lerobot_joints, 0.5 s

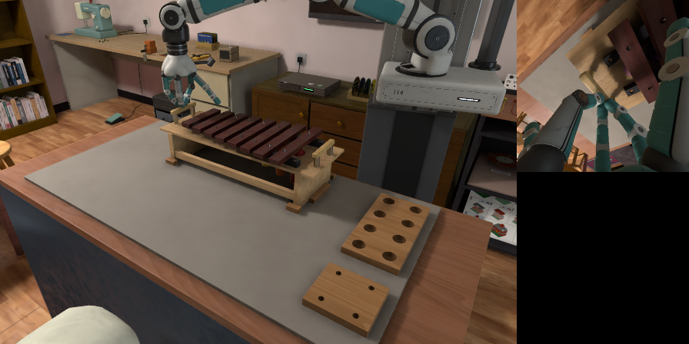R joints 68 61 46 0 72 -55, 328 -676 180, 0 -1 -100, 97 -23 0, 4, tips 0 -9 146, 112 -36 129, 7 8 146, -7 8 146, -112 -36 129. Torso joints 711. Base. Camera 1286 -54 571, -81 -31 -50, -36 93 0
{"j1.pos": 68.3, "j2.pos": 61.0, "j3.pos": 46.3, "j4.pos": -0.2, "j5.pos": 72.1, "j6.pos": -54.9, "grip.pos": 2, "thumb_x.pos": 0.0, "thumb_y.pos": -9.2, "thumb_z.pos": 145.9, "index_x.pos": 112.3, "index_y.pos": -36.3, "index_z.pos": 129.4, "middle_x.pos": 6.7, "middle_y.pos": 7.8, "middle_z.pos": 146.1, "ring_x.pos": -6.6, "ring_y.pos": 8.0, "ring_z.pos": 146.2, "little_x.pos": -112.4, "little_y.pos": -36.4, "little_z.pos": 129.4, "t1.pos": 710.9, "forward.pos": 0.0, "left.pos": 0.0, "turn_left.pos": 0.0}

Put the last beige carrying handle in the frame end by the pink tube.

{"j1.pos": 68.4, "j2.pos": 61.3, "j3.pos": 46.2, "j4.pos": -0.2, "j5.pos": 72.5, "j6.pos": -54.9, "grip.pos": 7, "thumb_x.pos": 0.0, "thumb_y.pos": -14.7, "thumb_z.pos": 148.8, "index_x.pos": 112.4, "index_y.pos": -36.2, "index_z.pos": 129.3, "middle_x.pos": 5.3, "middle_y.pos": 11.8, "middle_z.pos": 148.0, "ring_x.pos": -5.5, "ring_y.pos": 11.0, "ring_z.pos": 148.1, "little_x.pos": -112.5, "little_y.pos": -36.4, "little_z.pos": 129.3, "t1.pos": 710.1, "forward.pos": -0.1, "left.pos": -0.1, "turn_left.pos": 0.0}
